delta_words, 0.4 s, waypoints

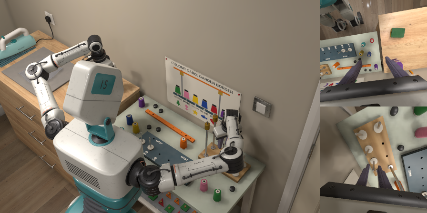R 233 1466 1183, -6 98 17, -95 0 -32, 30. L -337 1229 1418, 6 100 6, -74 0 67, 90. Base. Camera 1554, -4 70 71, 100 6 0

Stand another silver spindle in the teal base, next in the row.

R up 1 tipnear 1 close 26 L right 0 B499500500
